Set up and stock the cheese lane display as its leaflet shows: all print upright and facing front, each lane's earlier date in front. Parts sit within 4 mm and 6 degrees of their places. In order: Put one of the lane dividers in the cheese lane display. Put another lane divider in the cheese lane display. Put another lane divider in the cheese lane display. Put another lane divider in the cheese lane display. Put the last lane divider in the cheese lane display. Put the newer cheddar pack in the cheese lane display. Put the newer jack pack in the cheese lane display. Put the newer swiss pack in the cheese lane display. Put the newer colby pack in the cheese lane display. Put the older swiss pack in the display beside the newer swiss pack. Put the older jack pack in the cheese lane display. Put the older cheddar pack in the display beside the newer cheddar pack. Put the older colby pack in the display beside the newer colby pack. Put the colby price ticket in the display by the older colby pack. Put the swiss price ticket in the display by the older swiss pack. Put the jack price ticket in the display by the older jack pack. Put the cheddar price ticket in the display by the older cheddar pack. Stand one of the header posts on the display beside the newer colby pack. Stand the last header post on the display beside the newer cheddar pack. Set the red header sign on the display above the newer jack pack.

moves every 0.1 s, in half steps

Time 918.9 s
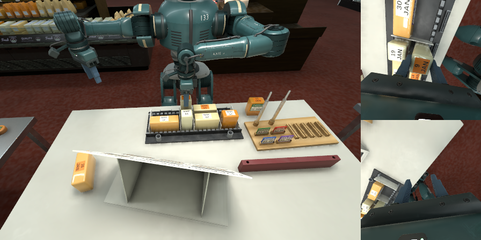C547 R406596399500600500421500562049e374565463 L503620389499600501496499600045e578558393

L500542500
L500530500
L500522500
L500516500
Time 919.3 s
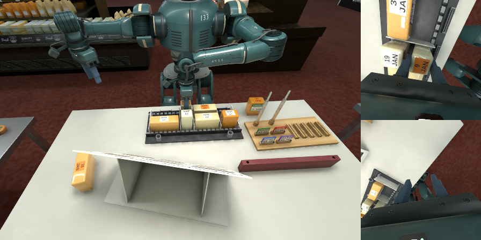C547 R406596399500600500421500562049e374565463 L503627389499600501495499600045e577561393

L500508500
hold
hold
L500504500500500500510
L500504500500500500504
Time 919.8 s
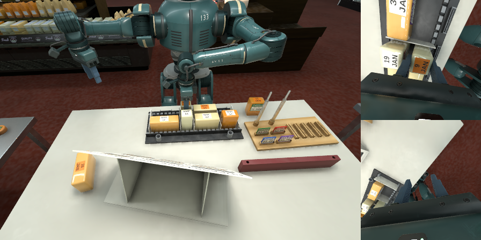C547 R406596399500600500421500562049e374565463 L503627389499600500495499600047e577562393

hold
hold
L499492502
L499478502
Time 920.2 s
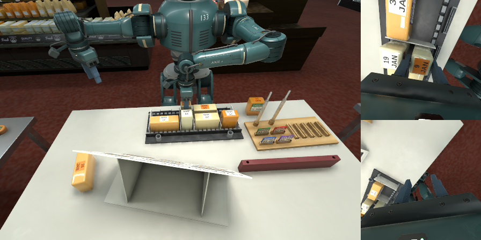C547 R406596399500600500421500562049e374565463 L503627389499600500495499600049e577562393

L500460500
L501446498
L515444500500484500500
L541452504500460500500
